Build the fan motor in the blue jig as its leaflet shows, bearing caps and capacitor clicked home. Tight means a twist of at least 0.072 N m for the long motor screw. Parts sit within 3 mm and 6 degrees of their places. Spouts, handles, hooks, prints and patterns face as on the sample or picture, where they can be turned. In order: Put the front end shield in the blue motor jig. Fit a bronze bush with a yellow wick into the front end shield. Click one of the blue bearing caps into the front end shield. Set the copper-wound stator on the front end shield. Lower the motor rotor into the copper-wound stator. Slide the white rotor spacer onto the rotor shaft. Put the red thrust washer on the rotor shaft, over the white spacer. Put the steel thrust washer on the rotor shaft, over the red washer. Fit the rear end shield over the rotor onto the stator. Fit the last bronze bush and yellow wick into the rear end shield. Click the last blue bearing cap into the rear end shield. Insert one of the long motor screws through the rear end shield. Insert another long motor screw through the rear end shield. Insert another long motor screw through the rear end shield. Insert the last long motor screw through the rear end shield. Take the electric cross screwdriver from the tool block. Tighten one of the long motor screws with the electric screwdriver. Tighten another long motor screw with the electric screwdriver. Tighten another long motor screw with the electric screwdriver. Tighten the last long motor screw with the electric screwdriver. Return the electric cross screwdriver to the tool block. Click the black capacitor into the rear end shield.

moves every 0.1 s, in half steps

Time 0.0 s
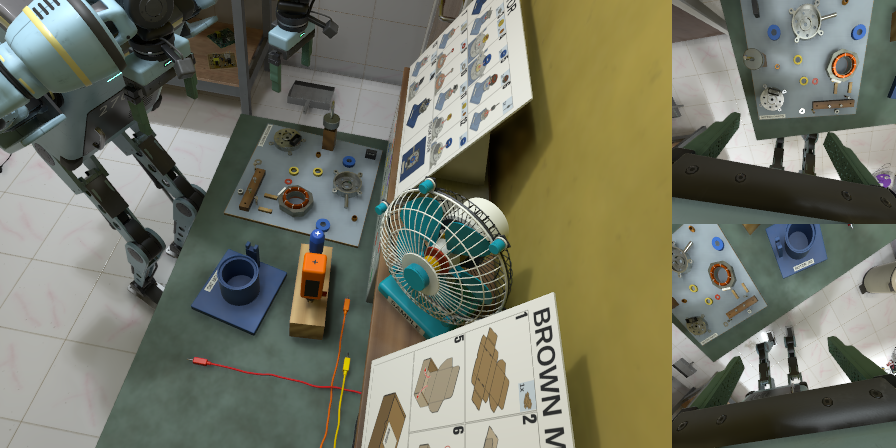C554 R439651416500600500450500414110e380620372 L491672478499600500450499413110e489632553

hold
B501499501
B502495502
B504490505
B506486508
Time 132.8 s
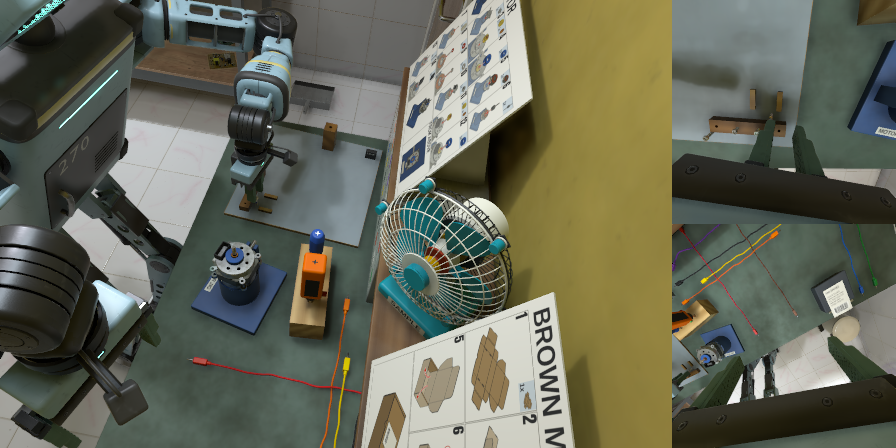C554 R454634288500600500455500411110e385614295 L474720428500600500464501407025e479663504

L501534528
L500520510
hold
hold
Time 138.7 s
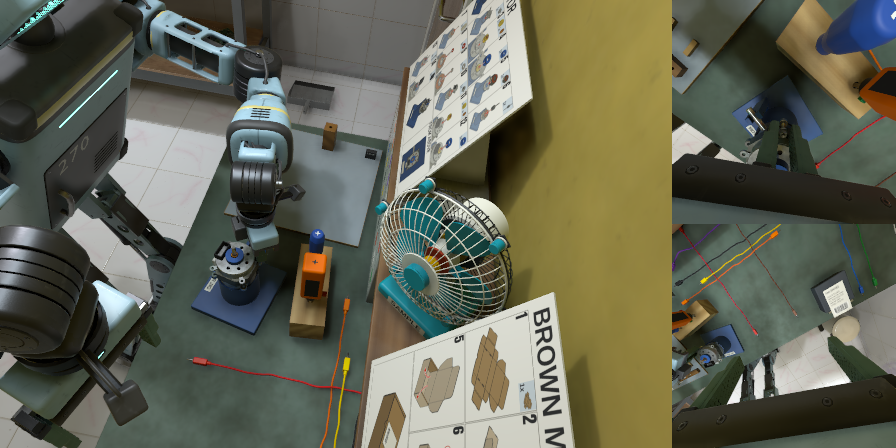C554 R454634288500600500455500411110e385614295 L483704377500600500539500408015e474655453

hold
hold
hold
L500480504
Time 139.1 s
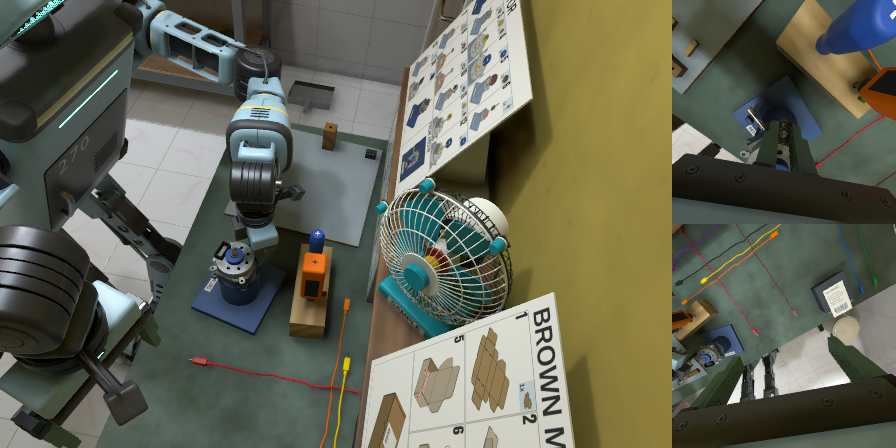C554 R454634288500600500455500411110e385614295 L482704377500600500539500408015e474655453

L497464514
L490472546e520484547
L482494581e528498581
L479516601e527514597
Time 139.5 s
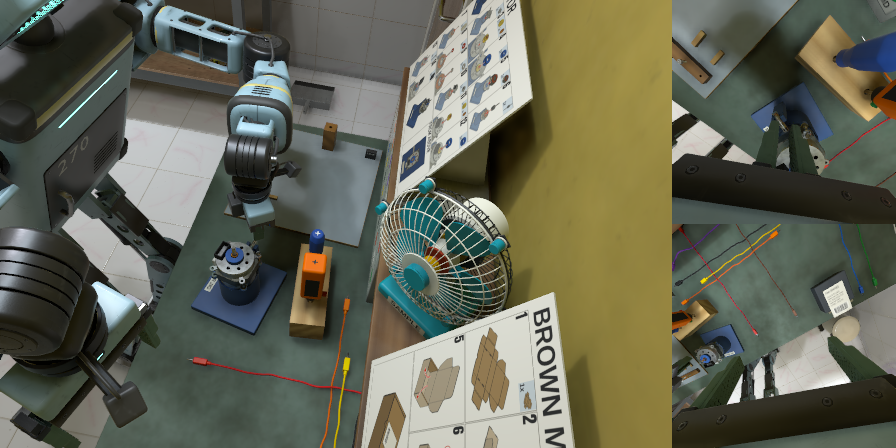C554 R454634288501600500455500411110e385614295 L480699389501600500539500408015e478652463

L477534603
L477546601
L477548601
L477548599
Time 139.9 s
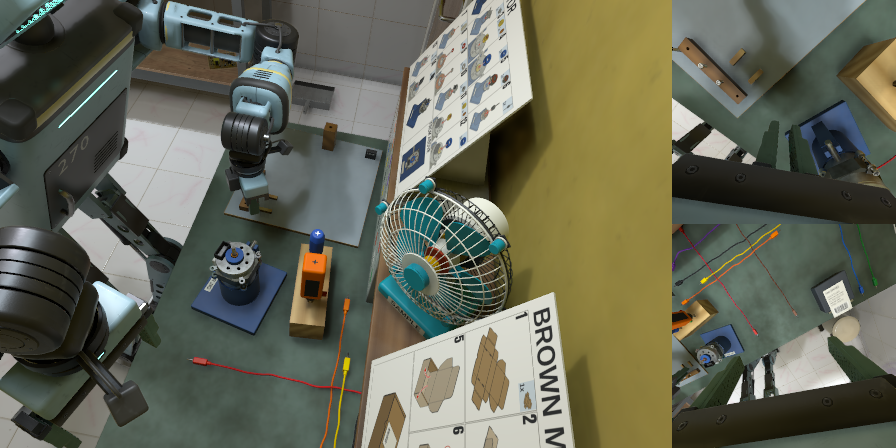C554 R454634288500600500455500411110e385614295 L475709411501600500539500408015e481659485

L475550601502500502503
L477550599e487520596
L478548593e482516593
L482542577e480516577
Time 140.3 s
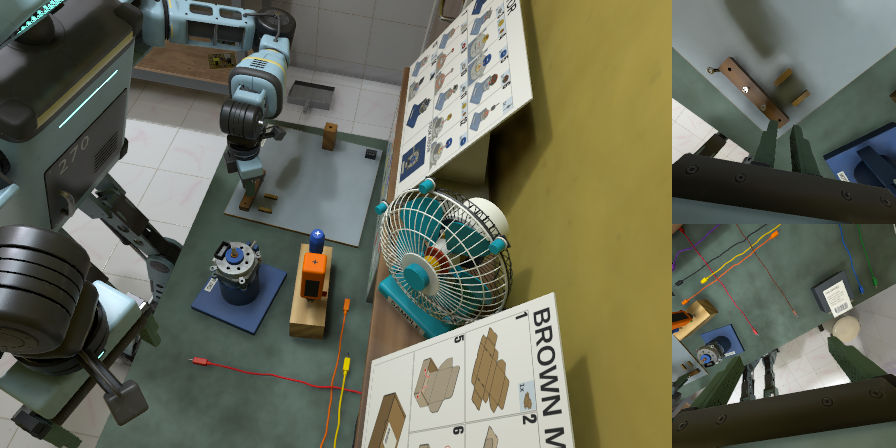C554 R454634288501600500455500411110e385614295 L470720432500600501539500408018e478664506

L487538557e481514557
L492528532
L498516510
L500508502
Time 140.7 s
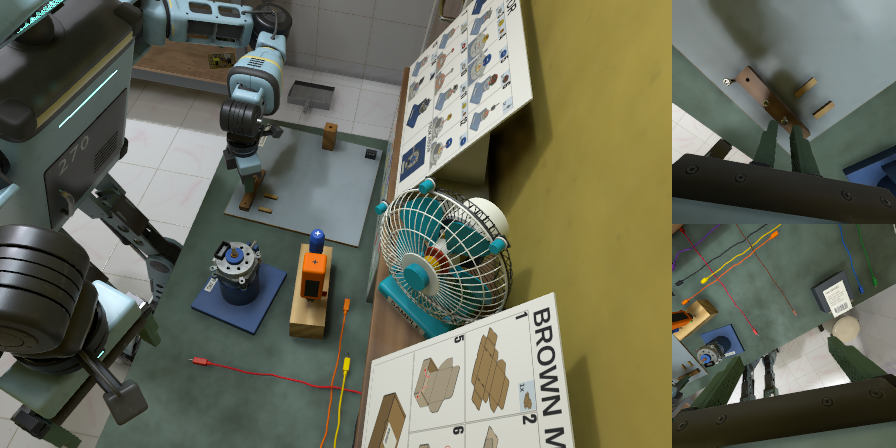C554 R454634288500600500455500411110e385614295 L468725438500600501539501408018e475666514

hold
hold
L500500500
L500502500
L500510500
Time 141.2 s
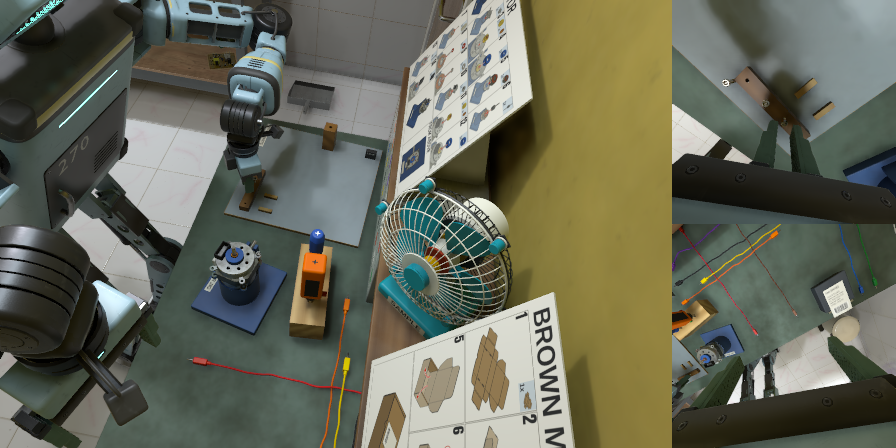C554 R454634288500600500455500411110e385614295 L468725438500600501539501408018e475667514

L500518500
L500518500
L500512500
hold
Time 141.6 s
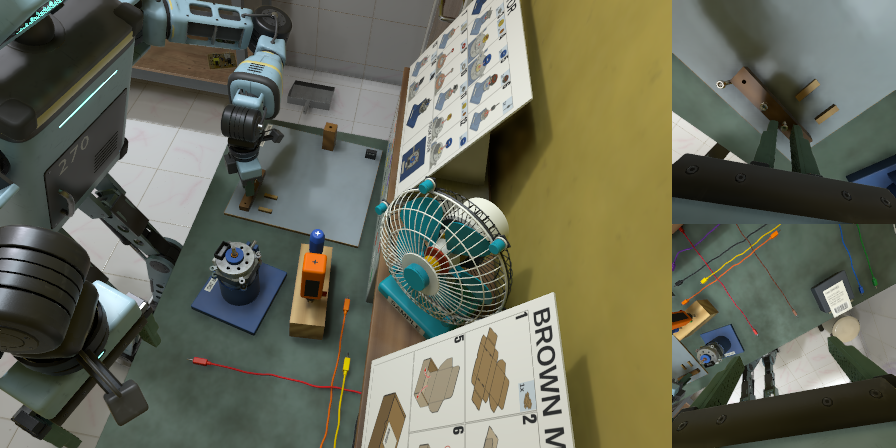C554 R454634288500600500455500411110e385614295 L468728438500600501539501408018e475668514

L500502500
L500500500500500500491
hold
hold
L500500500500500500497
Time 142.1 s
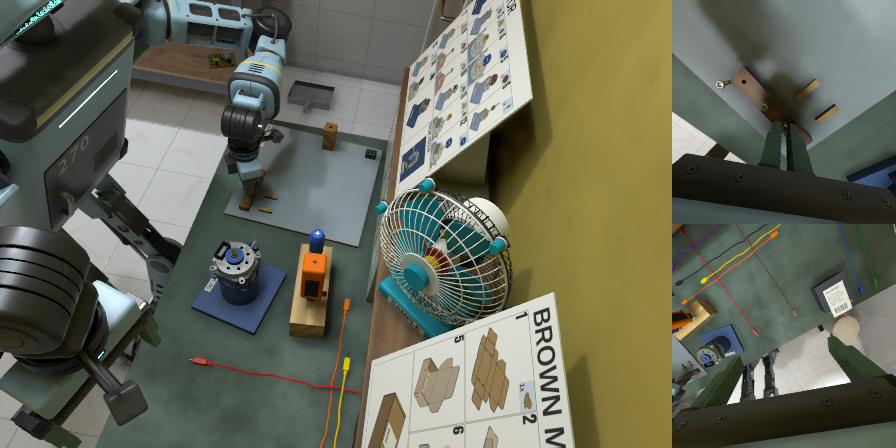C554 R454634288500600500455500411110e385614295 L468729438500600501539501408009e475668514

hold
hold
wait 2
L500488500
L502476500
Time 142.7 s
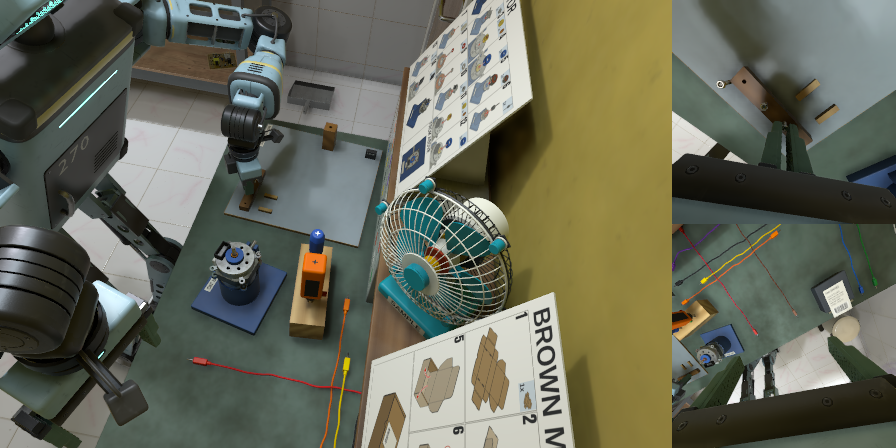C554 R454634288500600500455500411110e385614295 L468728438500600501539501408008e475668514

L502470500
L500468498
L498464490
L495460476
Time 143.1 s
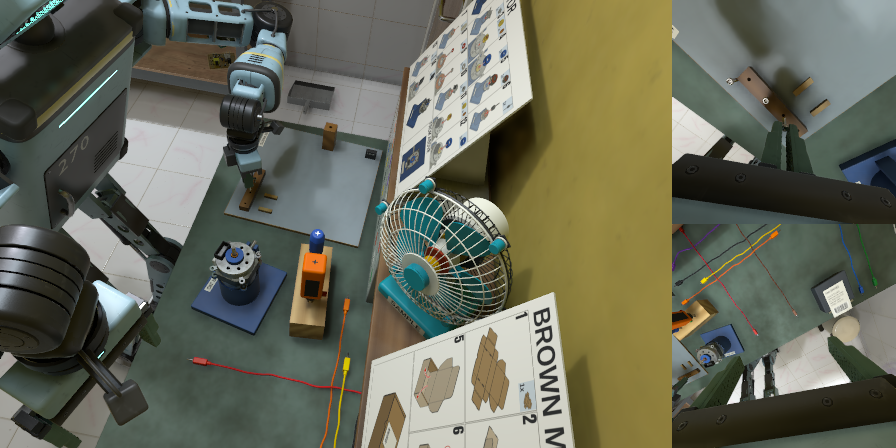C554 R454634288500600499455500411110e385614295 L468720437500600501539501408008e476665513

L492452448
L490442421e526470417
L488440407e523466401
L487442401e515470395
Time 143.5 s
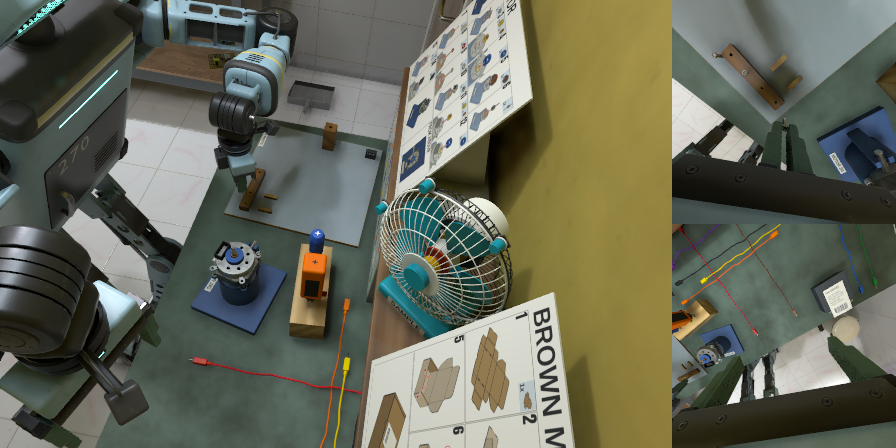C554 R454634288500600499455500411110e385614295 L466709422500600501539501408008e480659497

L487444399e507470394
L487446399498498500500e499470396
L485446399e491468397
L485448399e483466399
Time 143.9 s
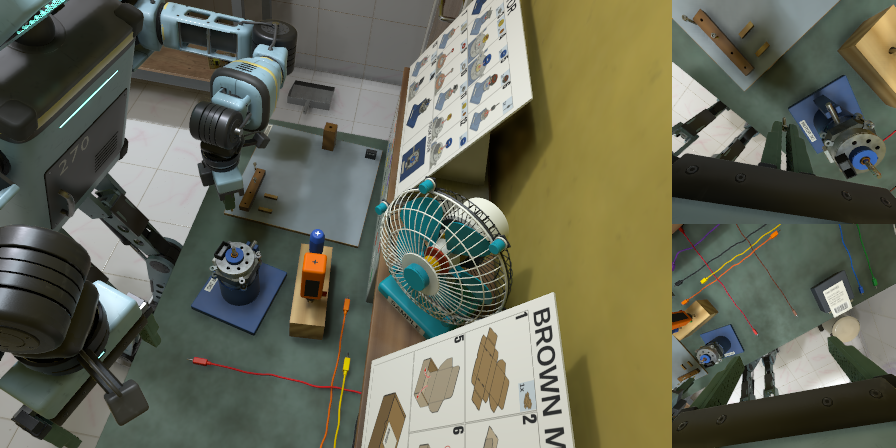C554 R454634288500600499455500411110e385614295 L464696400500600500540500408008e481653474

L487448399e475464399
L487454397e469466402
L485474395
L487500401
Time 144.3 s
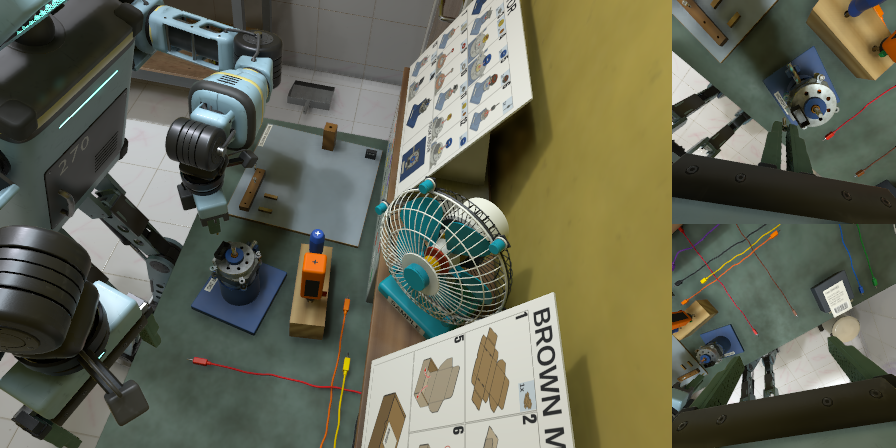C554 R454634288500600499455500411110e386614295 L461687377500600501539501408008e474646451

L491530430
L496550462
L501544488
L502526498
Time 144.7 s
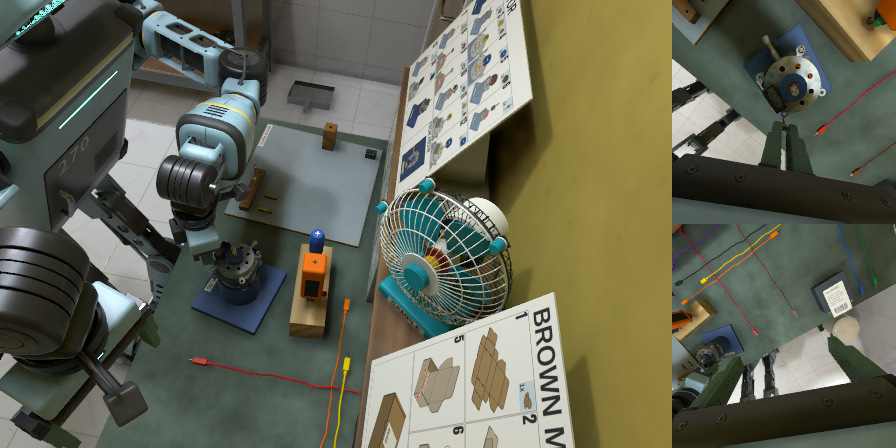C554 R454634288500600500455500411110e385614295 L459694367500600501539501408008e469649442

hold
hold
hold
L500506502498500500500
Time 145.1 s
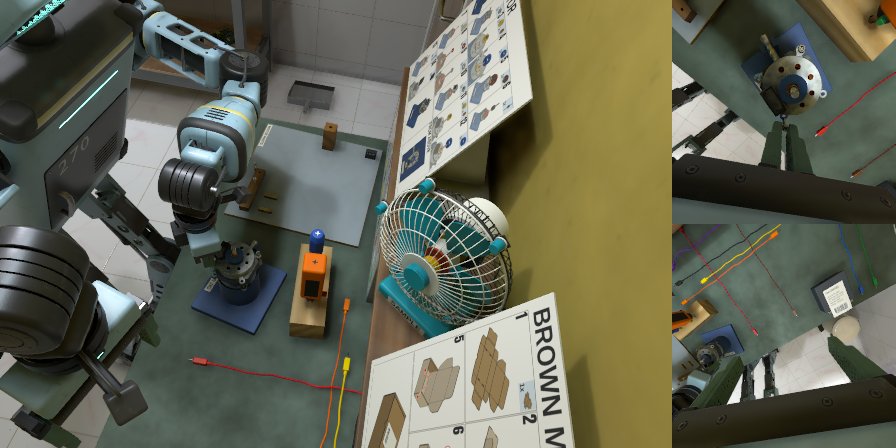C554 R454634288500600500455500411110e385614295 L459696367500600500539500408008e469650442

L500510502
L500512502498500500500
L500512500
hold
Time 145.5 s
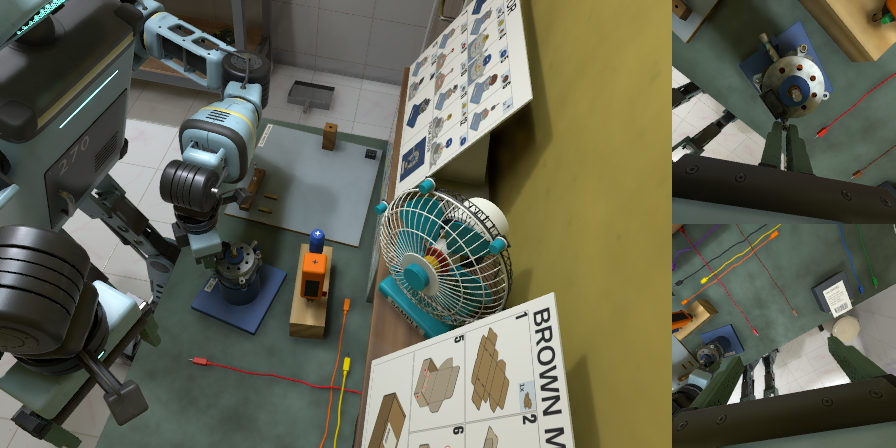C554 R454634288500600500455500411110e385614295 L459699367500600499539499408008e470652444

hold
hold
L500514500
L500526500
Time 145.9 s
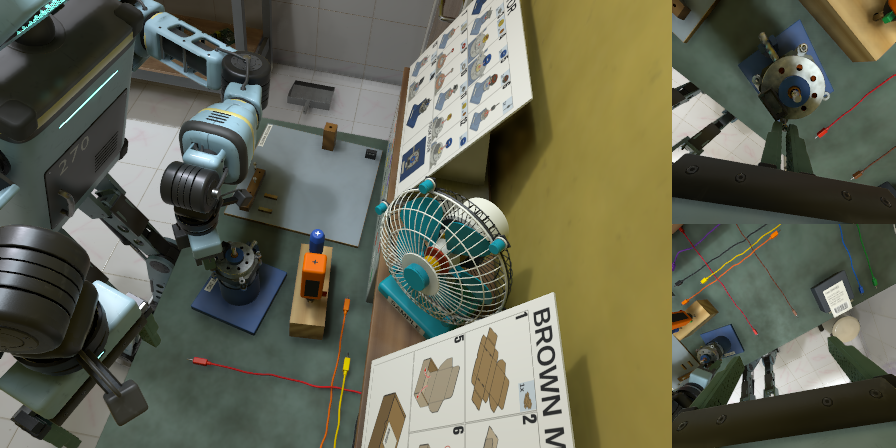C554 R454634288500600499455500411110e385614295 L460700367500600499539499408008e470652444

L502526500
L502516500
L500510500
hold
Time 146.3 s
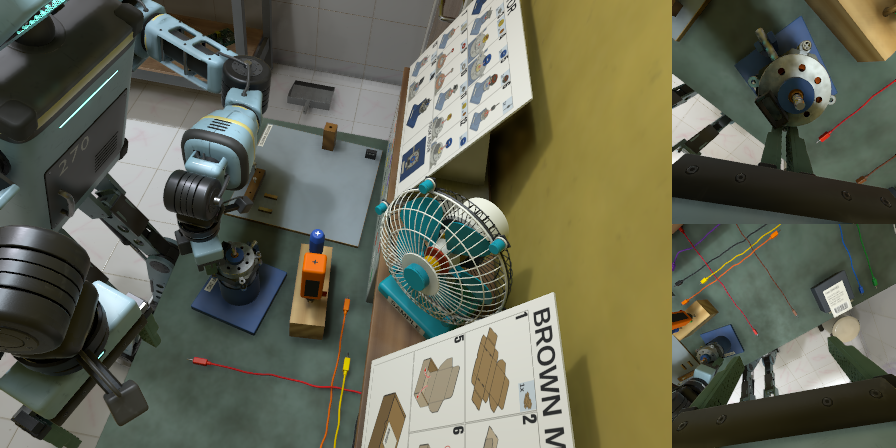C554 R454634288500600500455500411110e385614295 L460704367500600499539499408008e470655444

hold
L500502500500500500507
hold
hold
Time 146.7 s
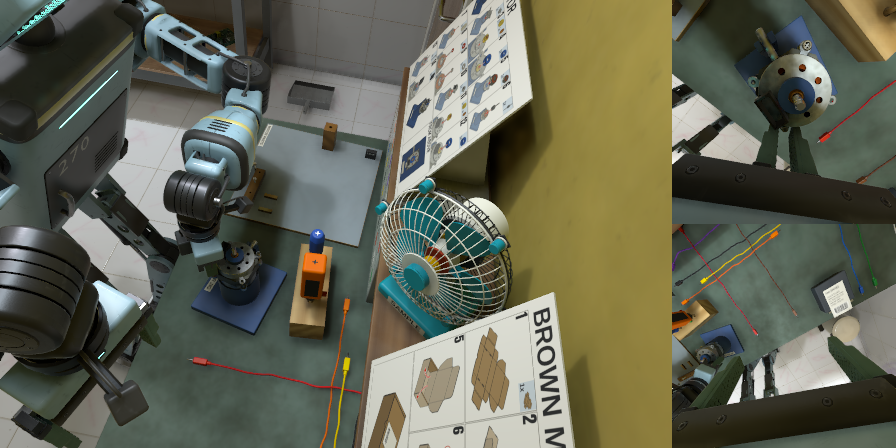C554 R454634288500600500455500411110e385614295 L460704367500600499539499408015e470655444

hold
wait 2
L500478500500504500500e500482500
L500452500500512500500e500466498
L500422502500524500500e500454498
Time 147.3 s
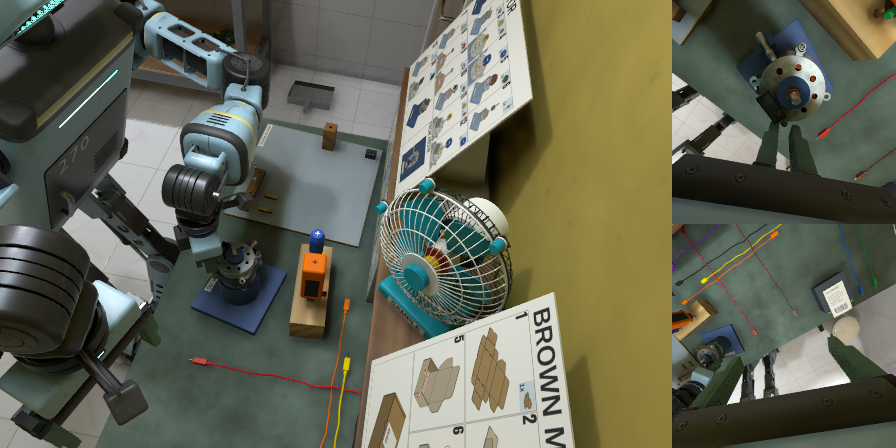C554 R454633288501600499455500411110e385614295 L460699367500600498536498407015e470651444

L502404510502534500500e502448504
L506408534502546500500
L509430561500554500500
L512476585500554500500e536474580
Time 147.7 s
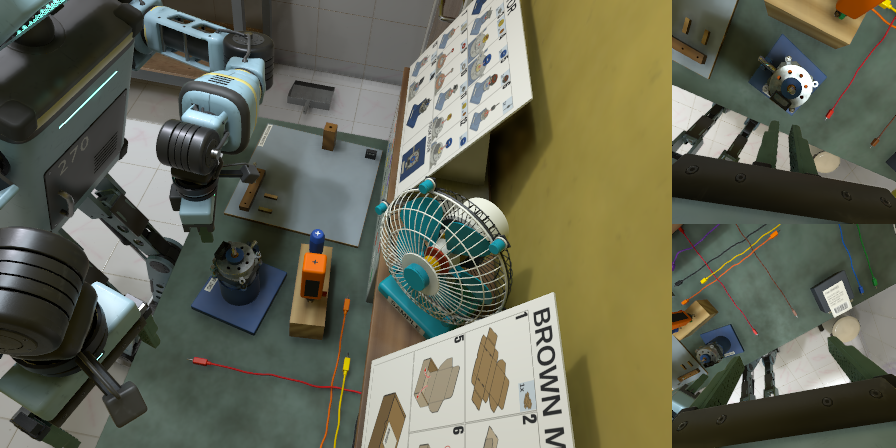C554 R454634288500600500455500411110e385614295 L461681374500600499504499400015e472642449

L515520601502552498500e539492596
L517548605502544500500e537522602
L515562601502538500500
L513566601502536500500
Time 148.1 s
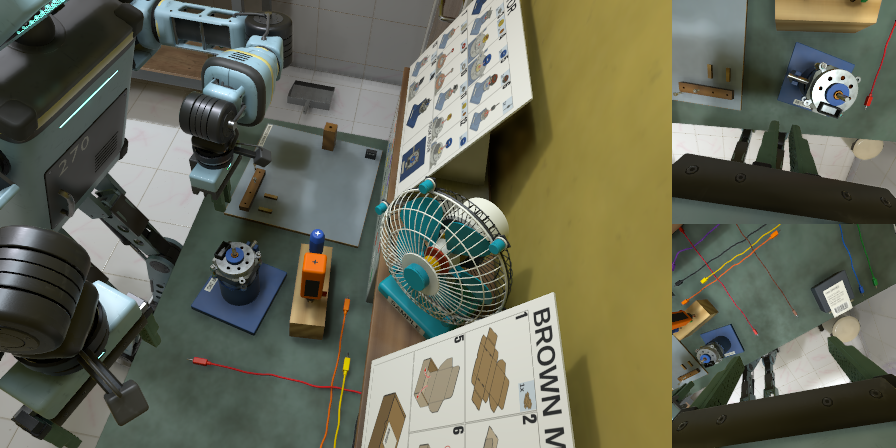C554 R454634288500600500455500411110e386614295 L464688396500600499469499405015e480645471

L513566599502536500500
L513564599502536500500
L513564599502536500503
L515564599502536500500e491528608
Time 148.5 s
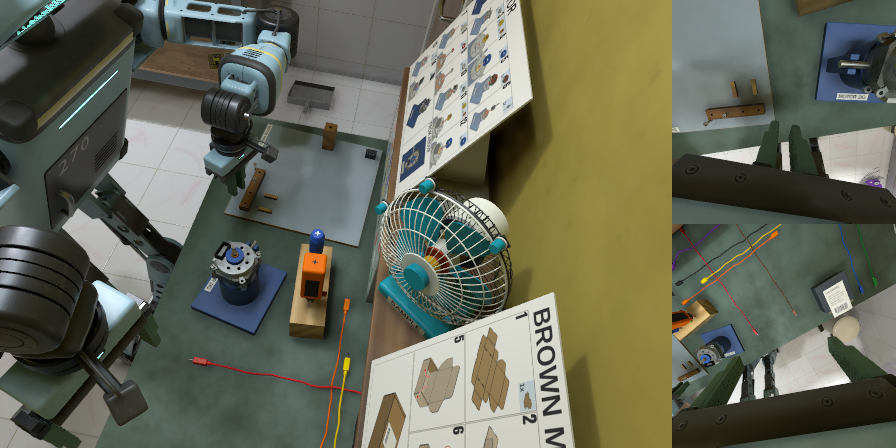C554 R454634288501600500455500411110e385614295 L466701415500600500447500415015e481654493

L515562599502536500500
L513562599502536500500
L514564595502536500500
L512558581502532500500
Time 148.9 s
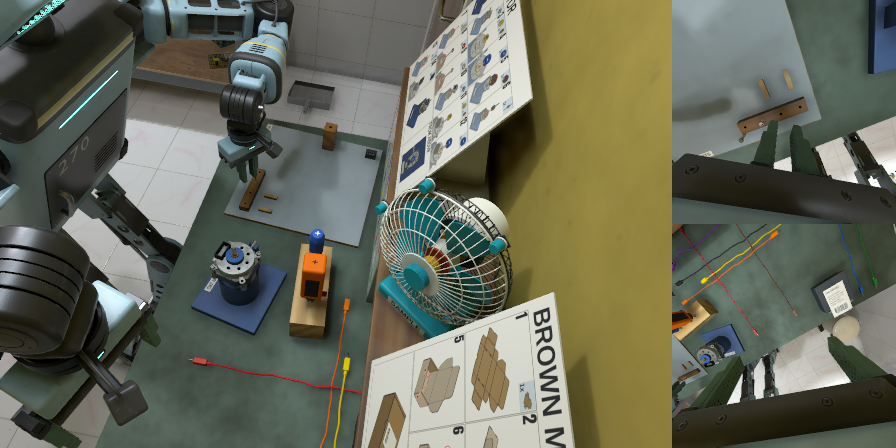C554 R454634288500600500455500411110e385614295 L470717439500600501424500435018e476660516

L507548560500524500500
L504534534500514500500
L501520512502506500500
L502508500
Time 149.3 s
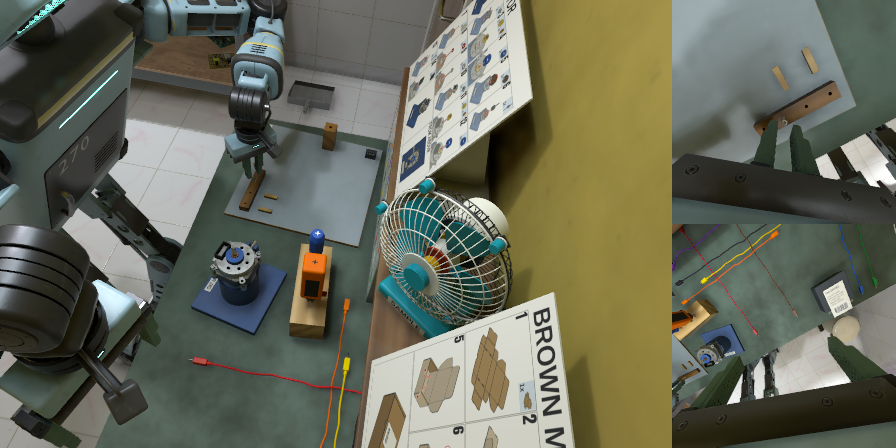C554 R454634288500600500455500411110e385614295 L471725448500600501417501445018e472663524

hold
hold
hold
L500510500
L500520500
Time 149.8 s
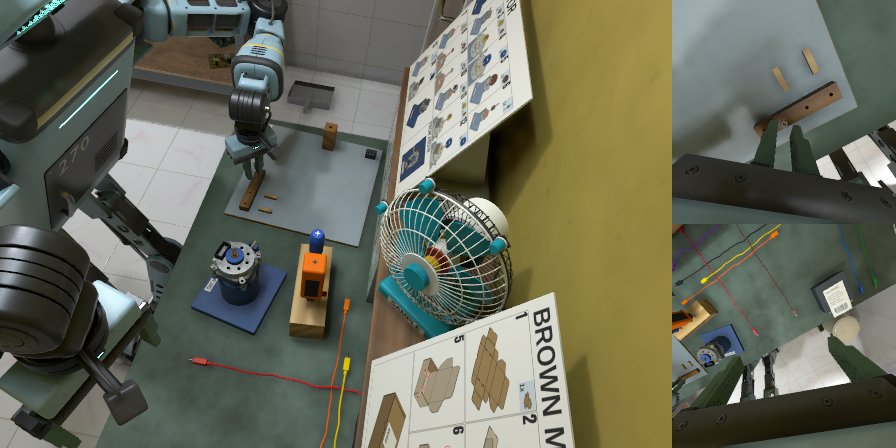C554 R454634288500600499455500411110e385614295 L471726448500600501417501445018e472663524

L500518500
L502510500
L500506500
L500502500
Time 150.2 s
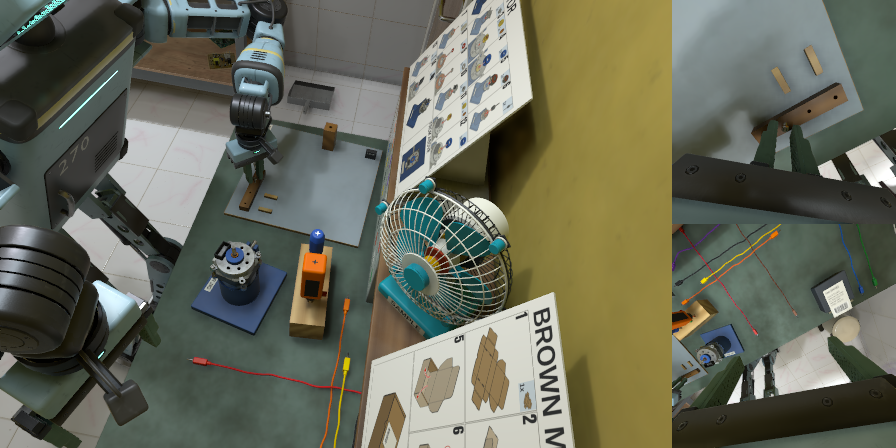C554 R454634288500600500455500411110e385614295 L471729448500600501417501445018e472665524

hold
L500500500498500500491
L500500500
L500500500500500500500
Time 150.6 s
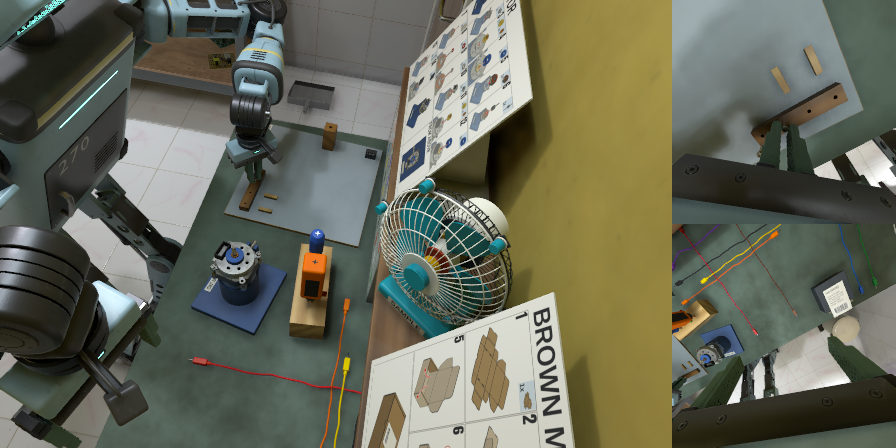C554 R454634288500600500455500411110e385614295 L471729448500600501416500445009e471665524

L500500500500500500497
hold
hold
hold
hold
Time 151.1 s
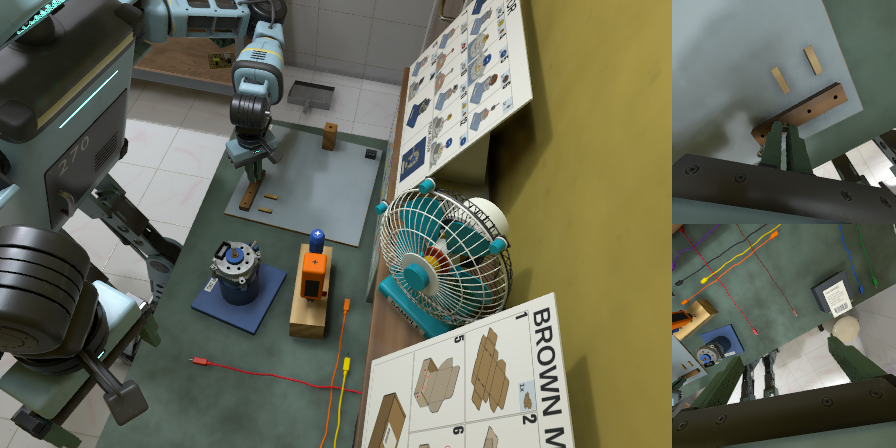C554 R454634288500600500455500411110e385614295 L471729448500600501416500445008e471665524

L500486500e502488498
L500474500e504480498
L500470500
L500472498
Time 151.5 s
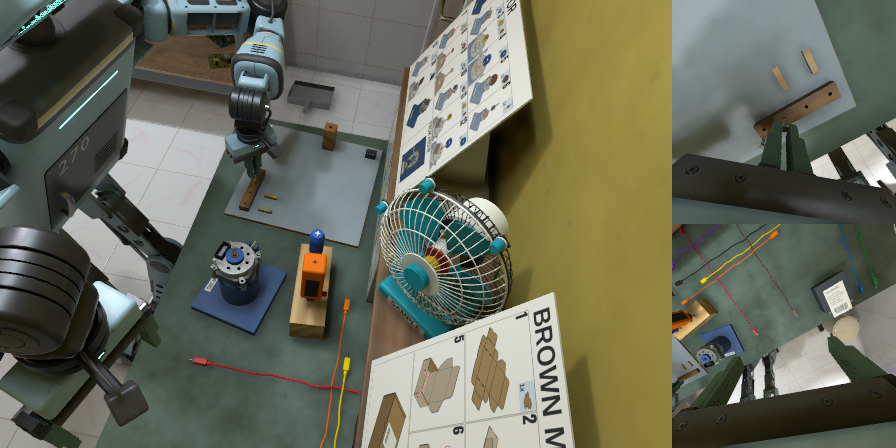C554 R454634288500600500455500411110e386614295 L471723448500600500417500445008e472662524

L501472484500502500500
L496474466502504500500
L495468440502504500500
L494462418500506500500
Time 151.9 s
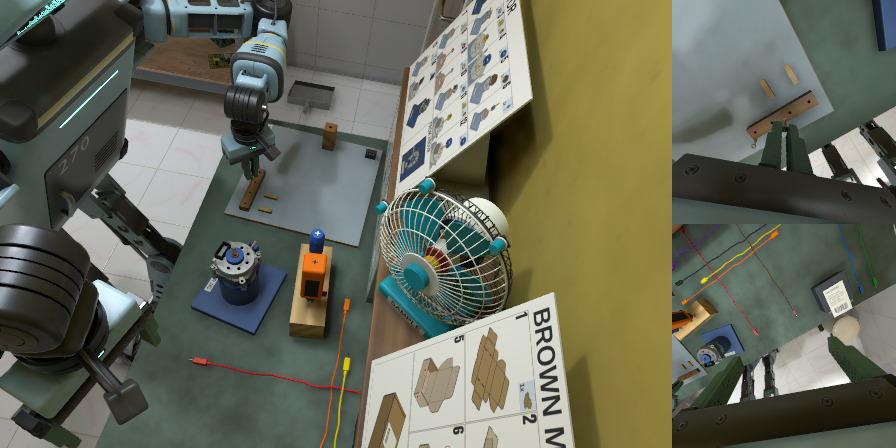C554 R454634288500600499455500411110e386614295 L470717438500600501415501447008e476660516

L492458406500508500500
L493458402500508498500e525476397
L493458402500506498500
L493458400500506500500
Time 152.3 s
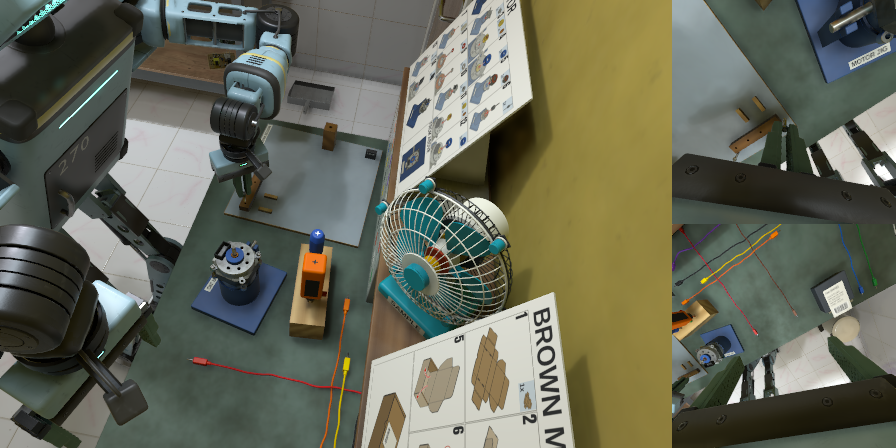C554 R454634288500600499455500411110e385614295 L469707416501600501412501452008e481655494

L491460399500508500500
L491460399500508498500
L493460402500508498500
L493462404500508500500
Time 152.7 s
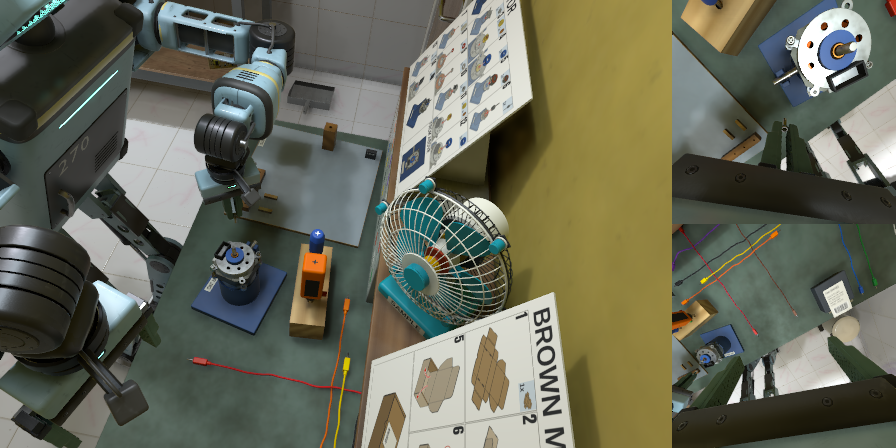C554 R454634288500600499455500411110e385614295 L467698394501600502410502457008e480651471

L494472420500506500500e480476423
L495484440500504498500
L498498466
L501508488498502500500
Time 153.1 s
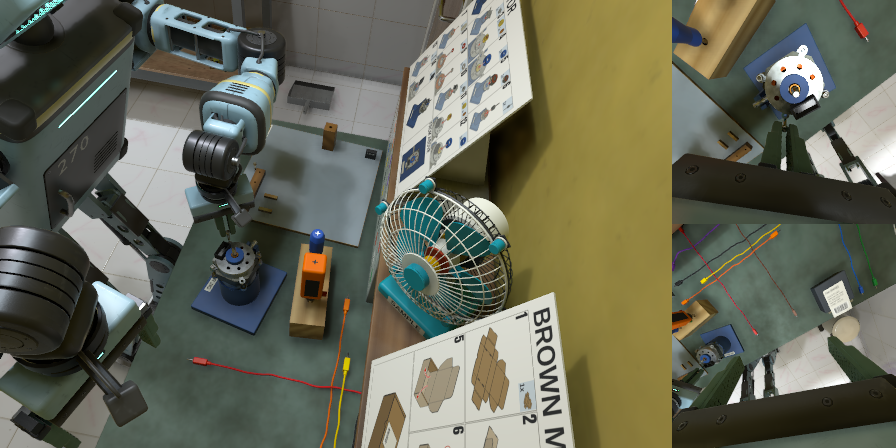C554 R454634288500600500455500411110e385614295 L466696383501600502408502460008e476647458

L502506498
hold
hold
hold
L500506500
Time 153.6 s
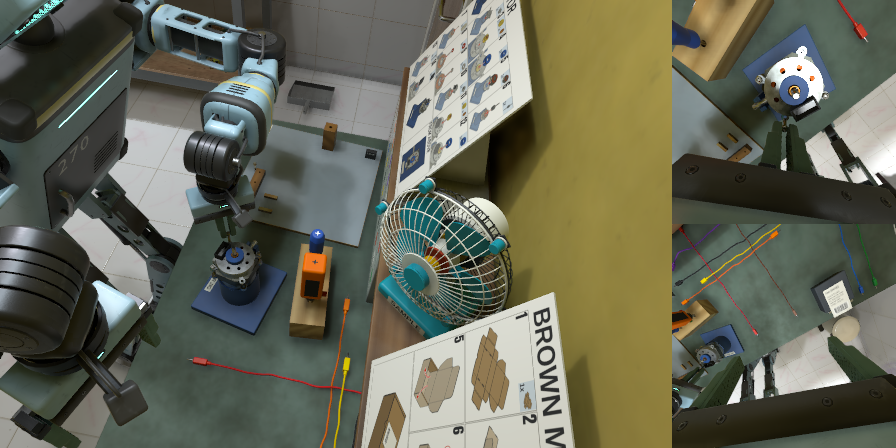C554 R454634288500600500455500411110e385614295 L466696383501600502408502460008e477648458

L500510500
L500512500
L500510500
L500506500
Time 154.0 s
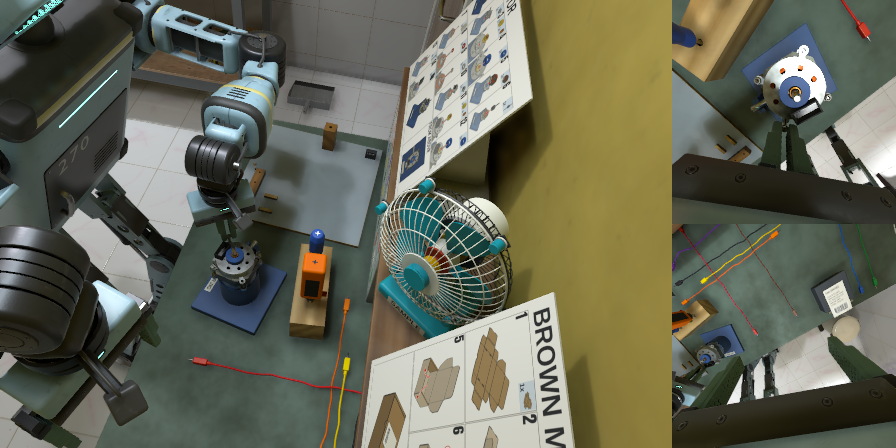C554 R454634288500600500455500411110e385614295 L466699383501600502408502460008e477649458

L500502500
hold
hold
L500512500
L500524500
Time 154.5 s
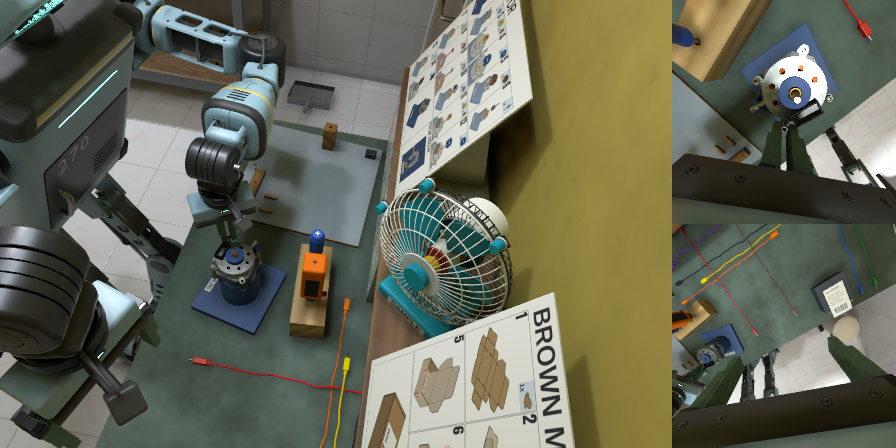C554 R454634288500600500455500411110e385614295 L466701383501600502408502460008e477650458

L500526500500500498500
L502518500
L500510500
hold
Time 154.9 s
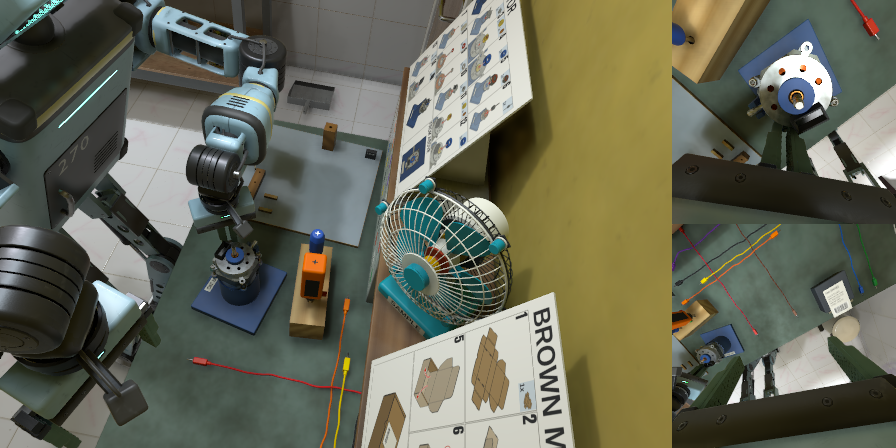C554 R454634288500600500455500411110e385614295 L467704383502600502408503460008e477652458

hold
L500502500500500500507
hold
hold
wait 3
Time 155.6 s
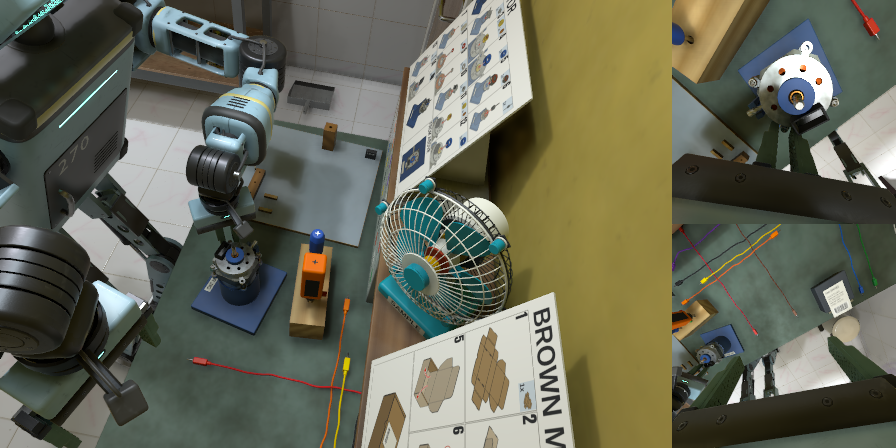C554 R454634288500600500455500411110e385614295 L466704383502600502408503460015e477652458

L500480504
L501464514
L504468548
L506486582500500502500e522492577
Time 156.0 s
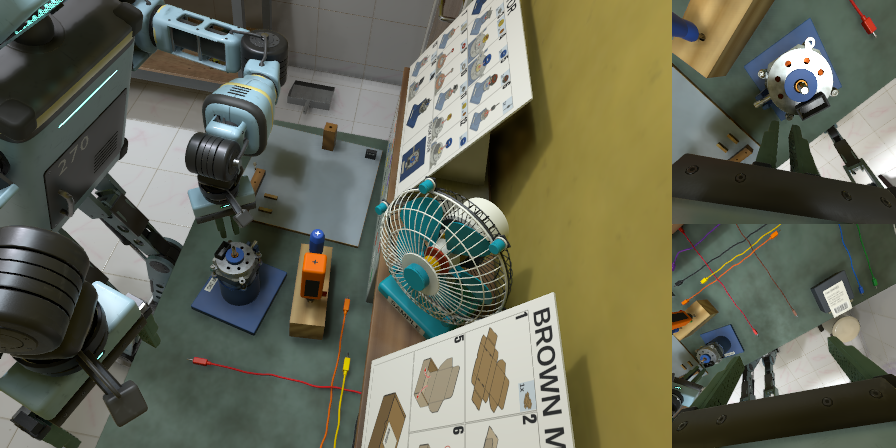C554 R454634288501600500455500411110e385614295 L467699388502600502408503460015e478650463

L507506602e523502599
L505526606e517514605
L505538604500500502500
L507538604
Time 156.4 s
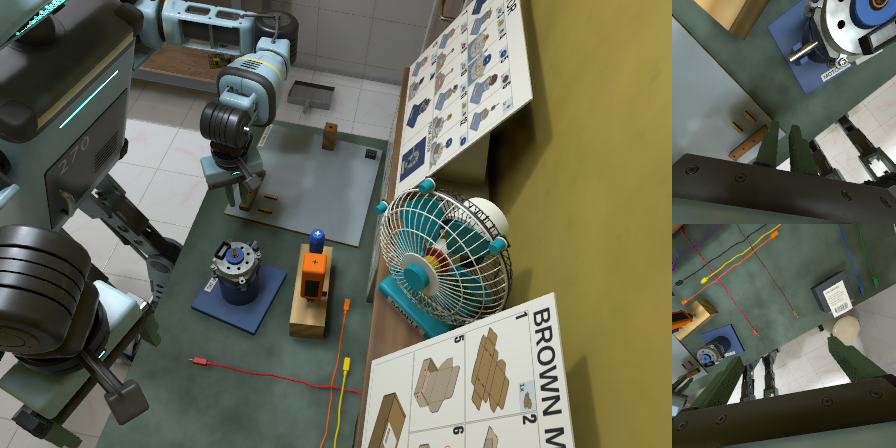C554 R454634288500600500455500411110e385614295 L468703410501600501408502460015e482652485

L507540604
L505542606502500502503
L505542604
L507540604e467512611
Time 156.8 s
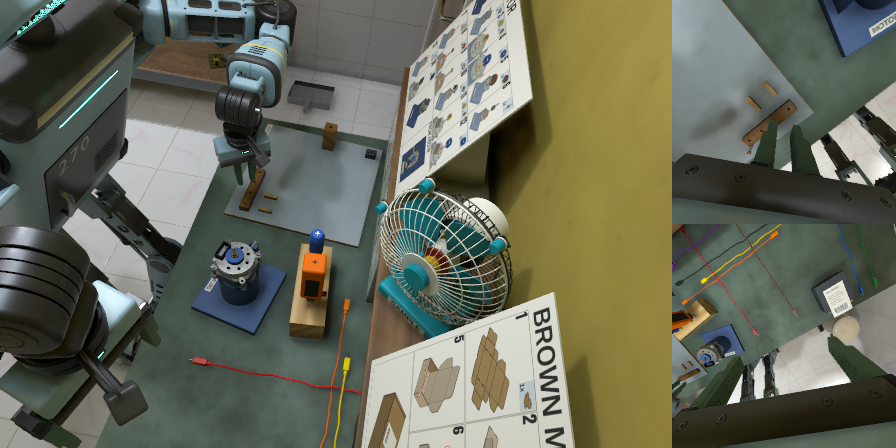C554 R454634288500600500455500411110e385614295 L469712433500600501408501460018e478658509

L507540602500500500500e459506608
L505542598e453506602
L504540582
L503532560
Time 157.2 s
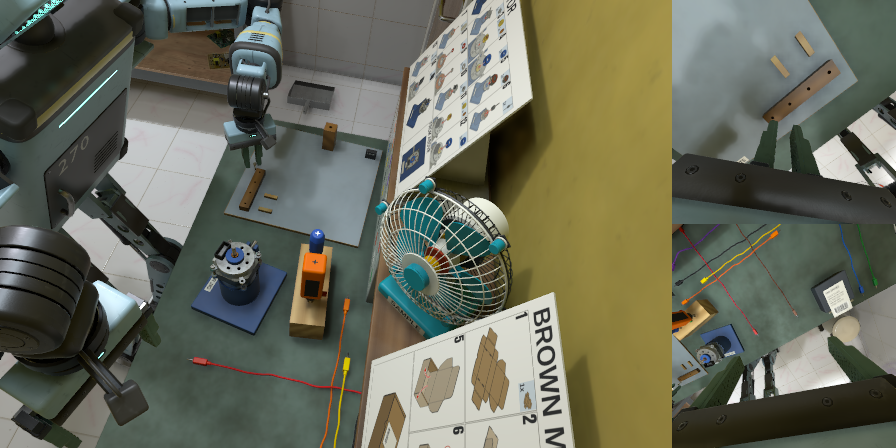C554 R454634288500600500455500411110e385614295 L470721454500600501408501460018e468659531

L502524534
L501516512
L502508502
hold
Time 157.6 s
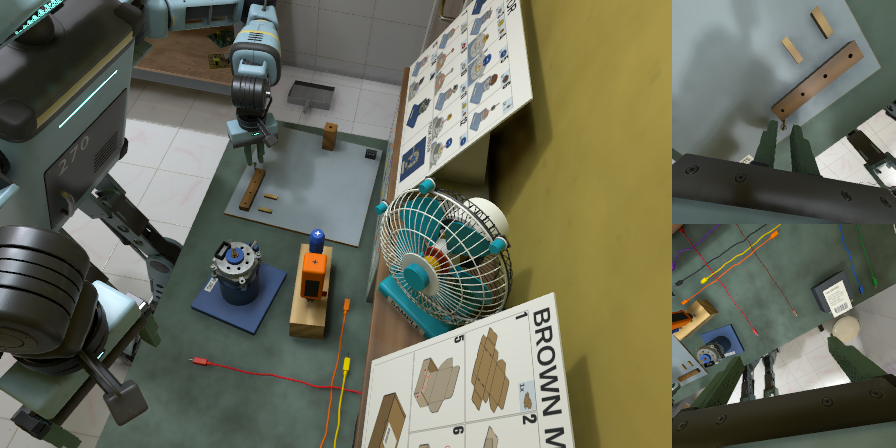C554 R454634288500600500455500411110e385614295 L470725459500600501408501460018e465660535

hold
hold
L500510498
L500518500
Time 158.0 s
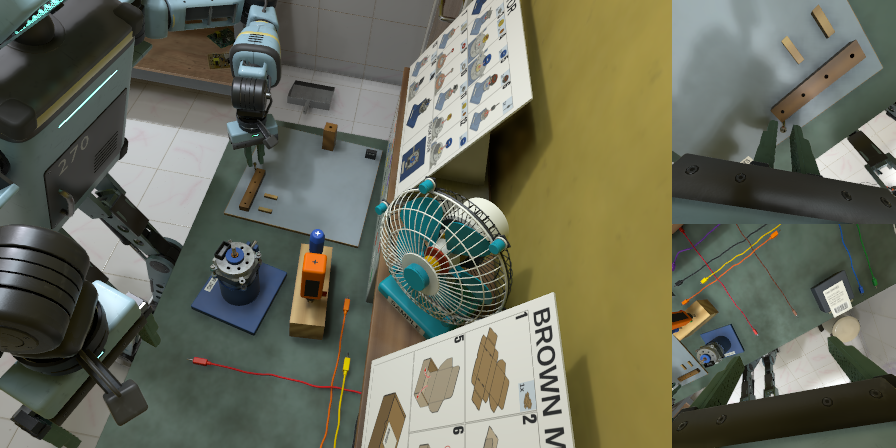C554 R454634288500600500455500411110e385614295 L470726459500600501408501460018e465661535

L500518500
L500512500
L500506500
hold
